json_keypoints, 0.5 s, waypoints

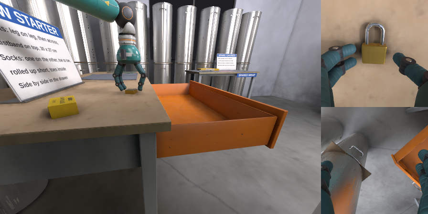R 495 -209 1117, 0 0 -100, 0 100 0, 126, tips 0 -75 146, 12 74 147, -12 74 147. L 492 419 827, 0 0 -100, 37 -93 0, 56, tips 0 38 145, 12 -36 146, -12 -36 146. Base. Head 34 20. Camera 168 53 913, 77 53 -34, 57 -82 0
{"right": {"points": [494.6, -209.3, 1237.4, 495.0, -282.3, 1117.4, 495.0, -136.2, 1117.4], "thumb": [0.0, -74.9, 145.6], "index": [11.5, 73.6, 146.7], "middle": [-11.5, 73.6, 146.7]}, "left": {"points": [491.9, 418.6, 947.4, 506.7, 383.5, 827.4, 478.2, 454.3, 827.4], "thumb": [0.0, 37.5, 145.3], "index": [11.5, -35.9, 146.4], "middle": [-11.5, -35.9, 146.4]}, "base": [0.0, 0.0, 0.000], "head": [0.602, 0.348]}

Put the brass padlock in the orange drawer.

{"right": {"points": [494.6, -209.4, 1237.2, 495.0, -282.5, 1117.3, 494.9, -136.4, 1117.2]}, "left": {"points": [491.9, 418.8, 942.7, 507.1, 383.2, 822.7, 478.1, 455.0, 822.7], "thumb": [0.0, 38.4, 145.3], "index": [11.5, -36.4, 146.4], "middle": [-11.5, -36.4, 146.3]}, "base": [-0.1, 0.1, 0.000]}
